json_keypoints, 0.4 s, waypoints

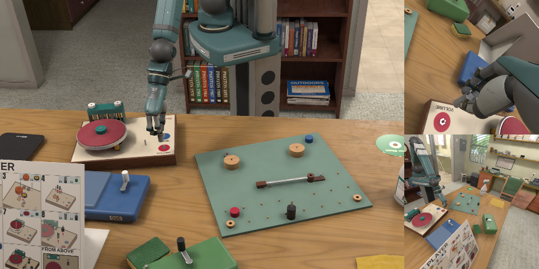R 428 434 135, 0 0 -100, 67 74 0, 8, tips 15 35 124, 24 58 125, 6 58 125. Base. Camera 680 1598 924, -26 -78 -57, -93 36 -6
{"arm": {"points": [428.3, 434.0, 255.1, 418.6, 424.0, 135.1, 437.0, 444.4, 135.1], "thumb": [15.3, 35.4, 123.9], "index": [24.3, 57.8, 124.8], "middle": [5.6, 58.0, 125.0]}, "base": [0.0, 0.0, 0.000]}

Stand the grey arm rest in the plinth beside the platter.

{"arm": {"points": [464.6, 370.9, 243.0, 456.4, 364.0, 123.0, 471.5, 377.2, 122.9], "thumb": [16.4, 52.1, 117.9], "index": [22.1, 50.5, 122.3], "middle": [5.4, 49.5, 121.3]}, "base": [-0.1, 0.0, 0.001]}
